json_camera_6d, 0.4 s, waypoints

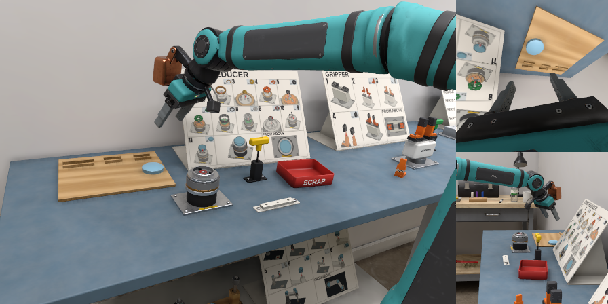R -148 -86 851, -55 61 57, -53 27 -80, 71. Camera 1258, 8 -93 -37
{"arm": {"position": [-0.148, -0.086, 0.851], "rotation": [0.647, 0.743, -0.171, -0.527, 0.274, -0.804], "gripper": 0.071}}

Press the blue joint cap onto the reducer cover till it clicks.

{"arm": {"position": [-0.193, -0.049, 0.867], "rotation": [0.410, 0.885, -0.223, -0.754, 0.190, -0.629], "gripper": 0.071}}
